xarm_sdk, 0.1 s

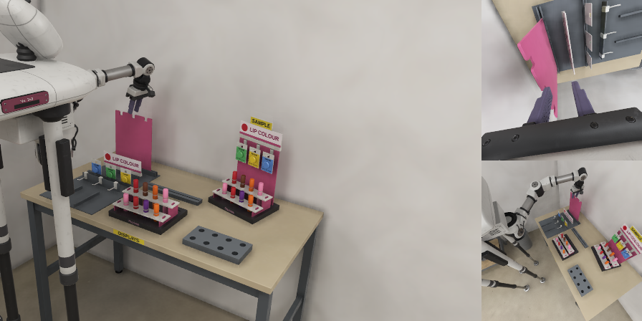R 861 178 328, -1 30 -96, -100 0 1, 35. Base. Camera -721 -1113 948, 84 38 -39, 44 -89 8
arm.set_servo_cartesian([861.2, 177.5, 328.2, 179.7, 17.2, -89.8])
arm.set_gripper_position(268)
base.move(0.0, 0.0, 0.0)

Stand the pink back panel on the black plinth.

arm.set_servo_cartesian([891.3, 210.4, 331.3, 180.1, 19.4, -90.2])
base.move(0.1, 0.0, 0.0)
